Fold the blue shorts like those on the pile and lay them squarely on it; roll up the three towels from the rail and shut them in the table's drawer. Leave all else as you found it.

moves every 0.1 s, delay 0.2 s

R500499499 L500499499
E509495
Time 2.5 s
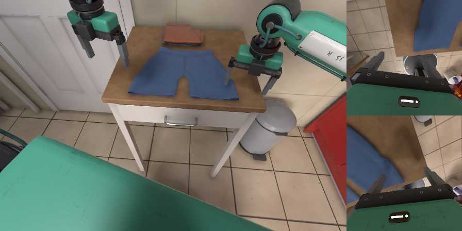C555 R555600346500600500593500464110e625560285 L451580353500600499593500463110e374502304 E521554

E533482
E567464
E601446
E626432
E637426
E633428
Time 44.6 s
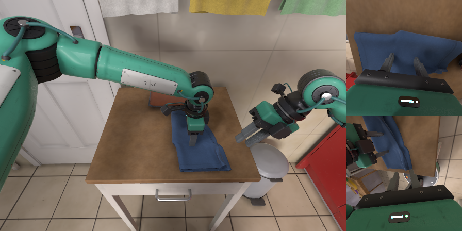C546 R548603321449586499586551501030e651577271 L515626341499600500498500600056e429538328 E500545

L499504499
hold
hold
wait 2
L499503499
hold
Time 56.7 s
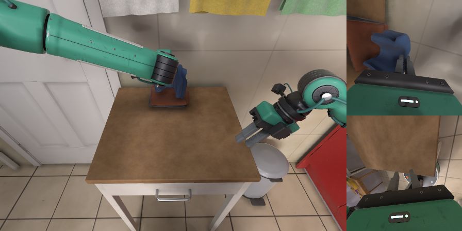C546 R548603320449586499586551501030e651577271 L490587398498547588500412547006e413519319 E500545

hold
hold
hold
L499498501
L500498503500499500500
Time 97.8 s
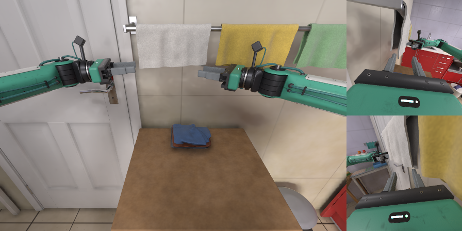C533 R521547390411501547547500589043e634547295 L467545391599495516516500401044e368544299 E500532

R494499506500500499500 L508499500
R496498506 L508499500
R497497506499500499500 L508499500
R498496506 L508499500500500499500
R498495504500500498500 L509498500
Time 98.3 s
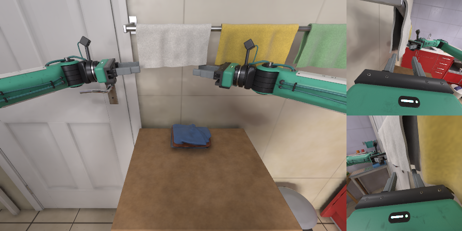C533 R517547394411502546546500589043e630545299 L471545391599495516516500401044e370545301 E500532

R497495502 L510499500
R496492502499501499500 L510498500
R496492502499501499500 L510499500
R494491501499500498500 L510498501
R494493501 L510498501
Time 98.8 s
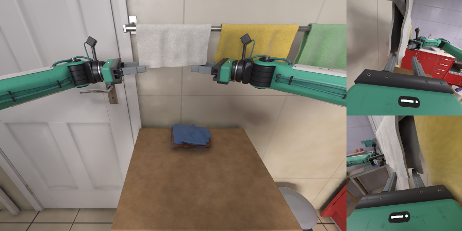C533 R515544397412505547547500588043e627540300 L475545392599494516516500401044e372545303 E500532

R494494501 L511498500
R495496502 L512498500
R495497502 L512498500
R495498501 L511497500
R495498501 L511497500501500499500
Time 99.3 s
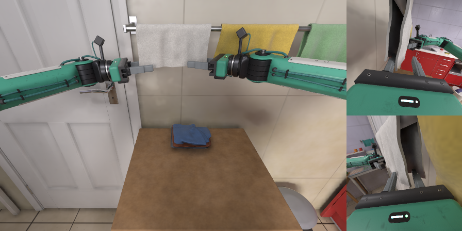C533 R512542398412507547547500588043e624536302 L481545393599494516516500401044e375545306 E500532

R496498501 L510497500
R497499500 L507499500500500500500
L504499499
L502499499
hold
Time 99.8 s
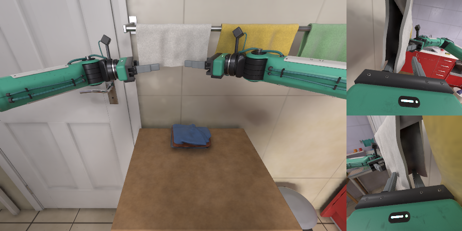C533 R510542399412507547547500588043e622536303 L486544394599493516516500401044e378545308 E500532

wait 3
R500499499
R500499499500499500494 L500499498500500500494
R499499497500498500500
R499499496500497500494e496497502 L500499498
R499499495500496500494e496497502 L500499498500501500494
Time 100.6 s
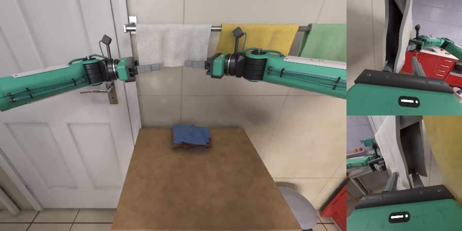C533 R510542399411507546546500589037e622536303 L486544394599493516516500401038e378545308 E500532

R500499495500496500494e497500503
R500500495500496500494e498503503 L500499498500501500494
R500500496500496500494e497502503
R499500496500496500494e497503503 L500499498500500500494
R499499495500496500494e497503504
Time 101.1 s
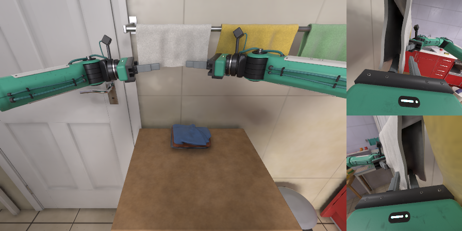C533 R510542397409507540540500592022e621535303 L486544393599493514514500401026e379545308 E500532

R499499495500496500494e497503504 L499499498500500500494
R500499496500497500494e497502503
R500500498500498500496e497502503 L500500499500501500495
R500499499501500500497e498502502 L500499499
Re498502502 L500499499501500500497
